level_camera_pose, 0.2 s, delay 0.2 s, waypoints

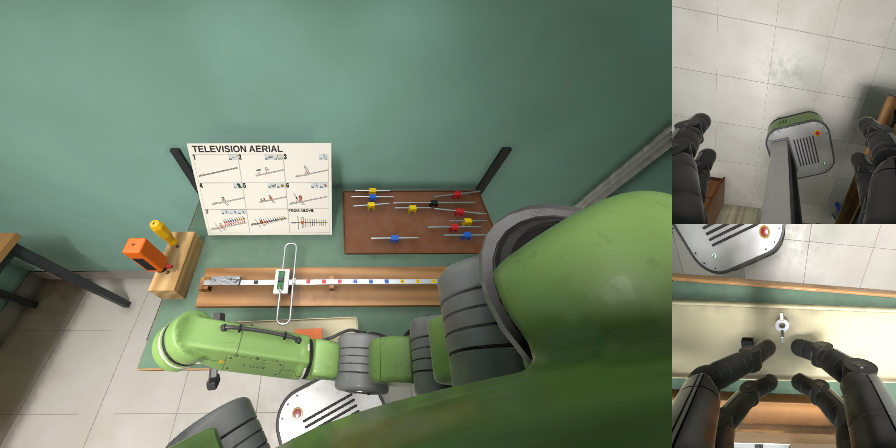R -252 711 141, -3 98 20, -99 0 -11, 13, tips 18 -14 147, 18 14 147, -18 14 147, -18 -14 146. L -484 622 -310, 0 100 0, -15 0 99, 126, tips 18 74 147, 18 -74 147, -18 -74 147, -18 74 147. Base. Head -25 55. Camera 756, 0 82 57, 100 0 0
R437678285497598520401500489013t500500500i500500500m500500500r500500500 L379655172500600500485500599126t500500500i500500500m500500500r500500500 B500500500 E500500

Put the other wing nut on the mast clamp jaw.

R437682285498598520401500488013i500501500r500499500 L379655173500600500485500599126
